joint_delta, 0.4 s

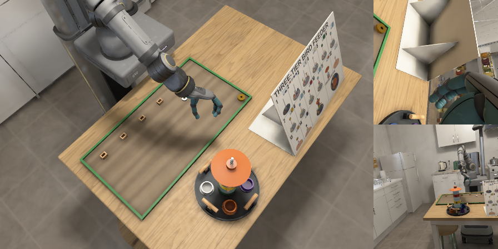R joints 59 23 50 116 31 16 -103, 522 -50 211, 30 -26 -92, 64 77 0, 41, tips 12 13 105, 20 67 106, 6 68 105. Torso joints 558. Base. Camera 811 -401 1001, -35 32 -88, 76 65 -7

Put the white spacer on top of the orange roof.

R623546591635514572367491t500503500i500494500m499495500 B500500500
